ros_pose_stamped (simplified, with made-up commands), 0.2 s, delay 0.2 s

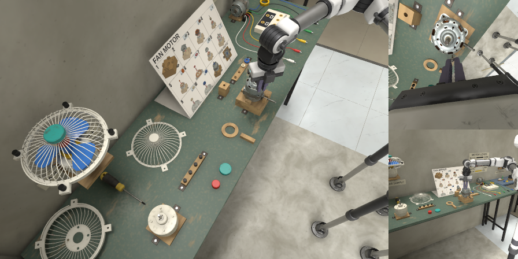R 704 113 153, 0 0 -100, -72 -70 0, 8. Base. Camera 548 732 913, 31 -39 -87, -84 -53 -6
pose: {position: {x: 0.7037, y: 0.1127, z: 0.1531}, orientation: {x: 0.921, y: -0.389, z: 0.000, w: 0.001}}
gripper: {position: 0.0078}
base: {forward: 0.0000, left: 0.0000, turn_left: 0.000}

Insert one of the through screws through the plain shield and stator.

pose: {position: {x: 0.7015, y: 0.1127, z: 0.1421}, orientation: {x: 0.921, y: -0.389, z: 0.005, w: 0.001}}
gripper: {position: 0.0000}
